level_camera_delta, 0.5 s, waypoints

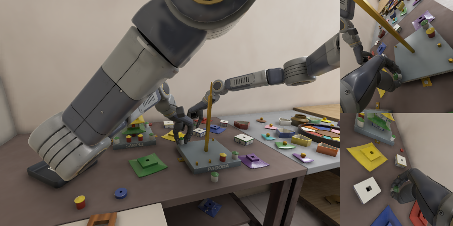R 135 314 814, 0 100 0, -95 0 32, 10, tips 16 33 124, 25 56 125, 7 61 125, -10 43 56, -22 42 51. L 50 292 588, -7 99 10, -85 0 -52, 16, tips 15 -30 124, 24 -60 125, 5 -63 125, -10 -43 56, -22 -41 51. Camera 334, 0 29 96, 100 -1 0

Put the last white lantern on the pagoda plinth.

R500500500500500500490t502521493i498490496m499490495r500500500l500500500 L502460462497513499516t500506500i500489500m501493500r500502506l500501506
